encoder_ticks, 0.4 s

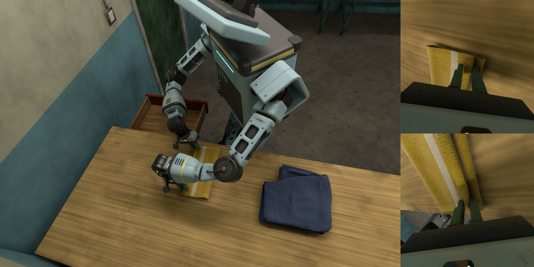R joints 61 9 -86 85 78 -76 21, 305 66 833, -33 25 -91, 70 -58 -41, 14. L joints 64 28 -77 71 63 -102 93, 443 258 832, -29 28 -92, 71 -58 -40, 20. Torso joints 519. Base. Camera 443 746 1893, -15 -58 -80, -93 37 -10
2746,2152,1069,3010,2938,1184,2290,14,2780,2365,1173,2856,2765,891,3101,20,519,0,0,2048

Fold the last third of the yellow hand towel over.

2795,2161,1051,3066,2893,1149,2365,58,2785,2397,1206,2927,2764,923,3123,58,519,0,0,2048
